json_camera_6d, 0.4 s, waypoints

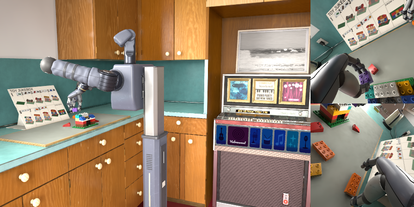R -622 58 2181, 1 99 13, -32 13 -94, 85, tips 15 -3 124, 24 97 126, 6 97 125, -10 40 66, -22 39 60. L -534 32 1851, 0 99 13, 99 1 -14, 26, tips 15 -24 124, 24 -65 125, 7 -66 125, -10 -42 57, -21 -41 52. Base. Camera 413, -1 -99 -13
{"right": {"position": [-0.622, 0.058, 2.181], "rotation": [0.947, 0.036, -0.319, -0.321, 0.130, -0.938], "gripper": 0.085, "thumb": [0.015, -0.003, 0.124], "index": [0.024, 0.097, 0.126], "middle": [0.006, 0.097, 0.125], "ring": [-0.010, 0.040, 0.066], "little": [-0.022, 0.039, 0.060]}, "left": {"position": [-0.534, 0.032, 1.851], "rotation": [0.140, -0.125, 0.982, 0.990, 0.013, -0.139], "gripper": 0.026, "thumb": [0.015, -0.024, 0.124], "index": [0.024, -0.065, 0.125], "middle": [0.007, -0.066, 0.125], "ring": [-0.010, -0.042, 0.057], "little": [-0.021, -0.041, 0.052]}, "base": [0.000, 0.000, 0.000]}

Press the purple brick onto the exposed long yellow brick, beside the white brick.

{"right": {"position": [-0.622, 0.058, 2.181], "rotation": [0.947, 0.036, -0.320, -0.322, 0.131, -0.938], "gripper": 0.085, "thumb": [0.015, -0.003, 0.124], "index": [0.023, 0.097, 0.125], "middle": [0.006, 0.096, 0.125], "ring": [-0.010, 0.040, 0.066], "little": [-0.021, 0.039, 0.060]}, "left": {"position": [-0.469, 0.030, 1.919], "rotation": [0.408, -0.119, 0.905, 0.913, 0.041, -0.406], "gripper": 0.011, "thumb": [0.017, -0.048, 0.117], "index": [0.022, -0.053, 0.121], "middle": [0.006, -0.055, 0.121], "ring": [-0.010, -0.043, 0.056], "little": [-0.021, -0.042, 0.051]}, "base": [0.000, 0.000, 0.000]}
